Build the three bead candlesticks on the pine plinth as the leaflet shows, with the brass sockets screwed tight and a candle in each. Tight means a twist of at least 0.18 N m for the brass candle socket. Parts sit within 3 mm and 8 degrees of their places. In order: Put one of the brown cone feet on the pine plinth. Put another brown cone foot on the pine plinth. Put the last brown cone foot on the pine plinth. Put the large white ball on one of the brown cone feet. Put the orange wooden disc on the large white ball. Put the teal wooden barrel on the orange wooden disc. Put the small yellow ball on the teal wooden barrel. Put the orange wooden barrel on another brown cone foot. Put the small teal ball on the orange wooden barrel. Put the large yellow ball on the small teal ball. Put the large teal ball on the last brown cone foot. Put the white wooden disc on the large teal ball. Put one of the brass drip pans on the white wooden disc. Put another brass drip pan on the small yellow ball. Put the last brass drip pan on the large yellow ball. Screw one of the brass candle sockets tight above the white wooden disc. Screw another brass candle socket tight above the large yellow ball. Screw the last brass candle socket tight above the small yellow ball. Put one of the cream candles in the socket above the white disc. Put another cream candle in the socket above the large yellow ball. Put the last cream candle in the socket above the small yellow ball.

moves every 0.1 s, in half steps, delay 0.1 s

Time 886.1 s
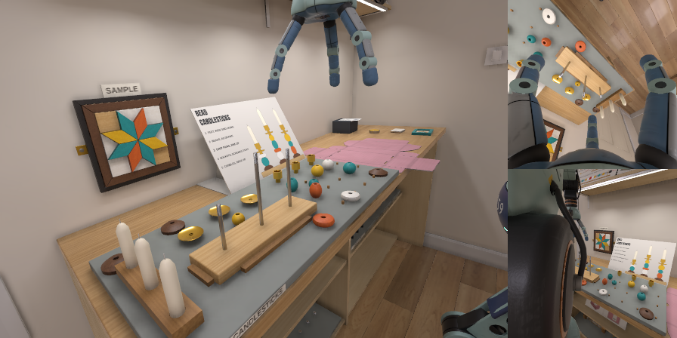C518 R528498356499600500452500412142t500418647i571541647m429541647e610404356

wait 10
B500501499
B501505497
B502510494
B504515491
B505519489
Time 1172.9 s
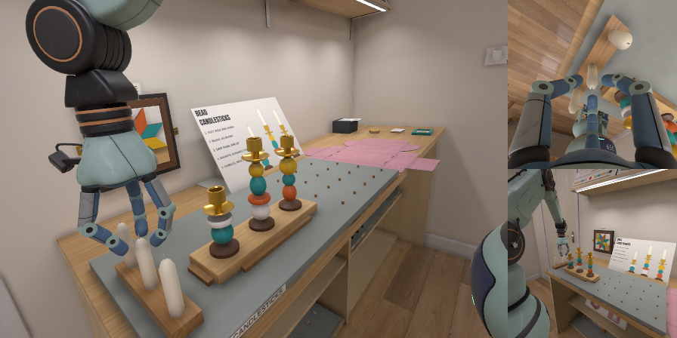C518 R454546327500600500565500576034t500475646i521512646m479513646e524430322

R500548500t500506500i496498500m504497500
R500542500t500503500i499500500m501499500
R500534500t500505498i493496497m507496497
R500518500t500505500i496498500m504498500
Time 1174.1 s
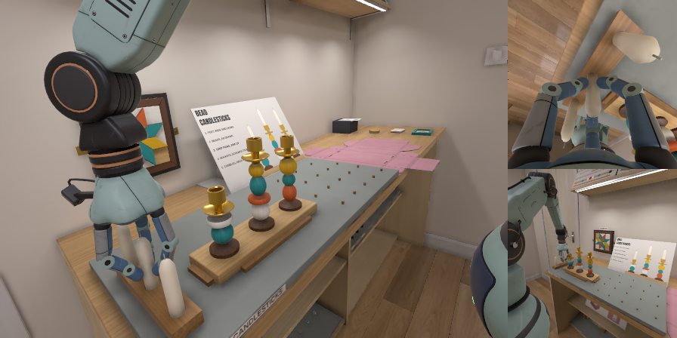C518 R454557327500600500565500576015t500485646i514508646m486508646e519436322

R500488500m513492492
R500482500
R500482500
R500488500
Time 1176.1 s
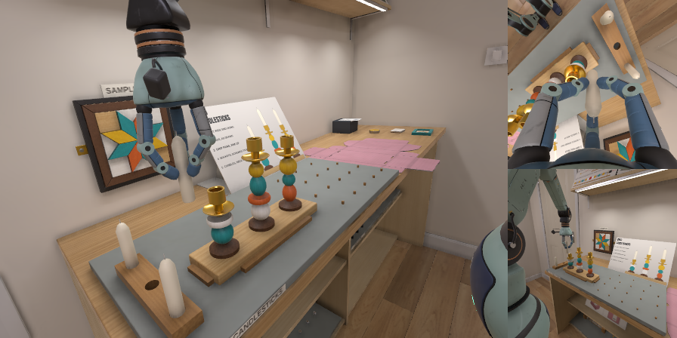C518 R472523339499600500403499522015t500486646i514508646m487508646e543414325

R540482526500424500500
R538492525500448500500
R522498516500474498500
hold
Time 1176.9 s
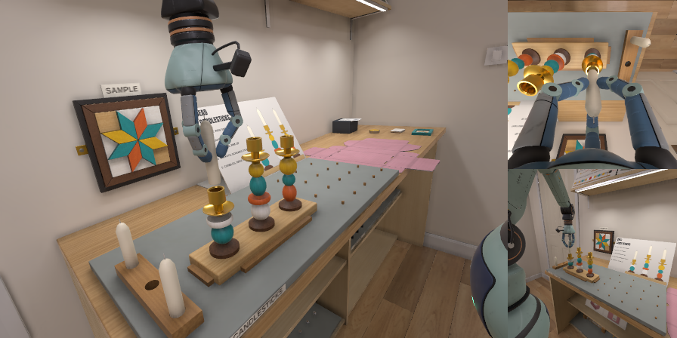C518 R480520345500600500404500471015t500486646i514508646m487508646e551410326

R500520500
R500524500
R500522500
R500522502
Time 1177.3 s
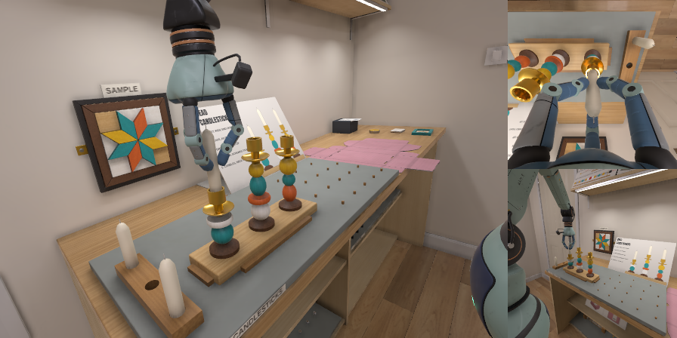C518 R480524345501600500404500471015t500486646i514508646m487508646e549411326

R500522502
R500514500
hold
hold
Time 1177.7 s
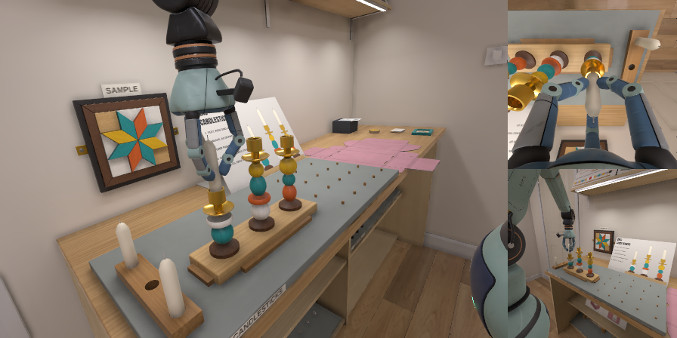C518 R480527345500600500404500471015t500486646i514508646m487508646e547413327

hold
Rt500510495i488492493m510494494
Rt500504498i495497498m504498498
Rt500499500i501500500m499500500
Rt500497500i503502500m498501500
Rt500495500i504502500m496502500
Rt500489500i509505500m491505500
Rt500491500i507504500m493504500
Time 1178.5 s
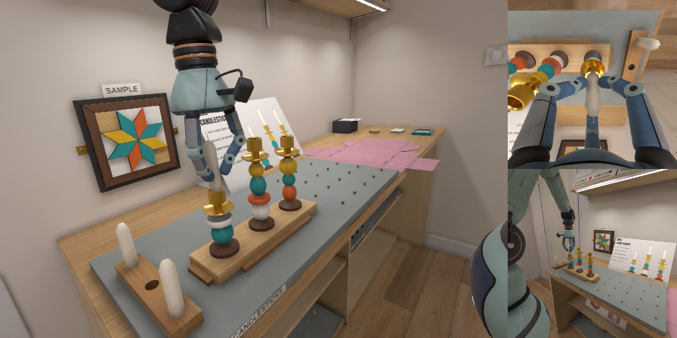C518 R480527345500600500404500471020t500482647i516510646m484509646e547413327

Ri504502500
Rt500499500m499501501
hold
R500496500
R500478500
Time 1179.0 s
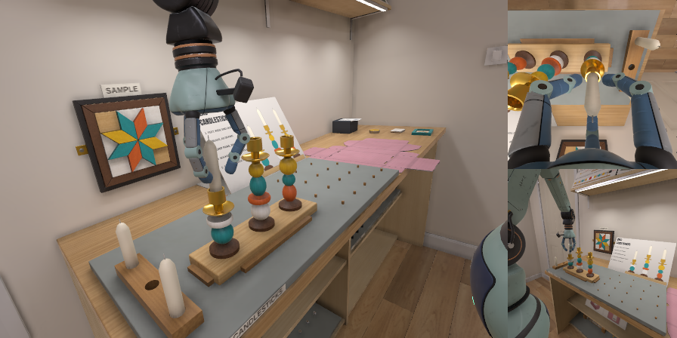C518 R480527345500600500404500471036t500474647i522513647m478513647e547413327

R500456500t500501500i499500500m501499500
R500430500
R498408498
R495398497500500500500
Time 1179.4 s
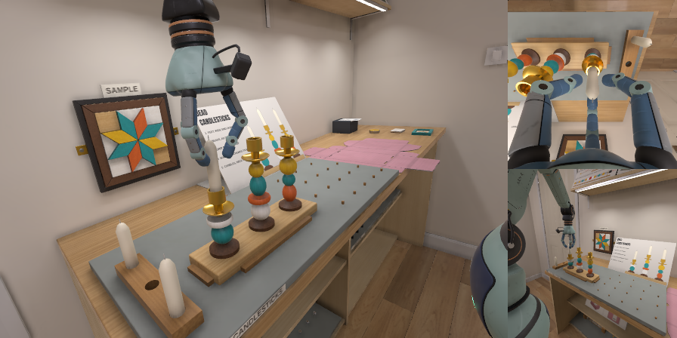C518 R480518345500600500404500471034t500475647i522513646m478512647e552410325

R489396496
R478400494
R467404490
R445440481
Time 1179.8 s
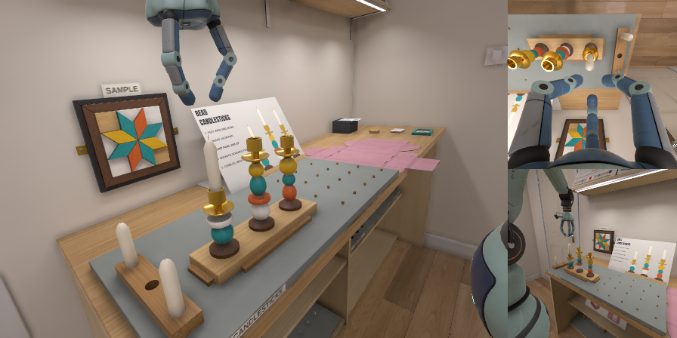C518 R478495344500600500404500471034t500475647i521513646m479512647e558406323

R423484471
R422526457
R439552443
R477558427
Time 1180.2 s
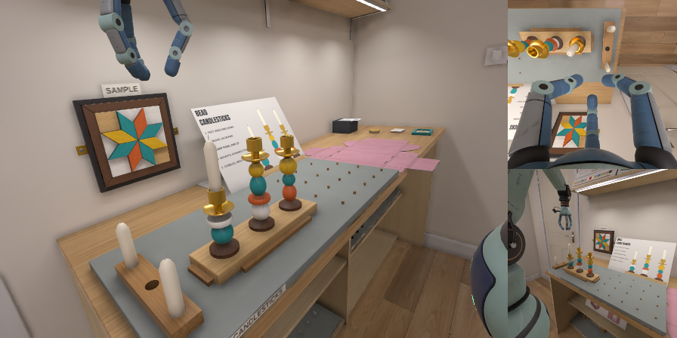C518 R464490338501600500404501471034t500475647i521513646m479512647e548411322

R510558418
R528566427
R531578441
R522590457
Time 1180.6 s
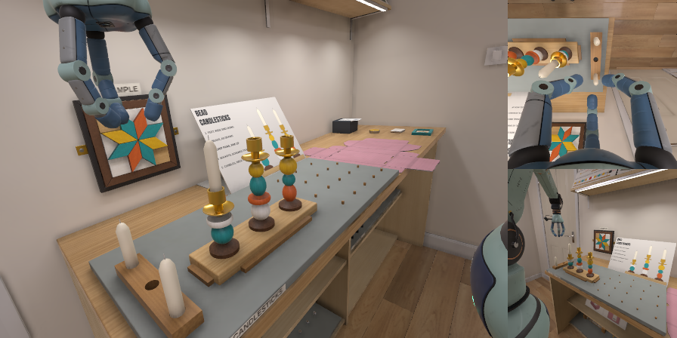C518 R464503322500600500404500471034t500475647i521513646m479512647e545412318

R516598470
R511600482
R508600488
R503582495
